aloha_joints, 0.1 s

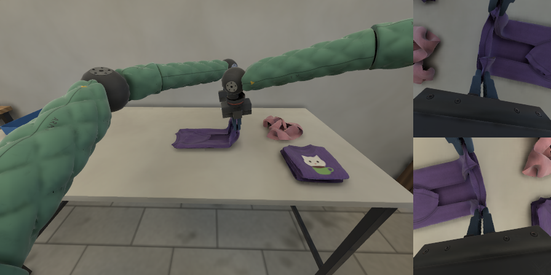R joints 124 35 -122 109 -82 76 68, 772 -160 103, 20 -17 -97, -5 -99 16, 6. L joints 102 5 -99 60 118 -88 -131, 901 -164 102, -18 -15 -97, 5 99 -16, 7. Torso joints 461. Base. Camera 154 -7 442, 85 -3 -53, -4 -100 0
[1.778, 0.084, -1.736, 1.040, 2.056, -1.528, -2.279, 0.06, 2.167, 0.612, -2.138, 1.895, -1.433, 1.321, 1.186, 0.06, 0.461, 0.000, 0.000, 0.000]

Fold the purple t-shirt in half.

[1.782, 0.147, -1.708, 1.086, 2.064, -1.524, -2.292, 0.07, 2.185, 0.542, -2.134, 1.866, -1.402, 1.354, 1.203, 0.06, 0.461, 0.000, 0.000, 0.000]
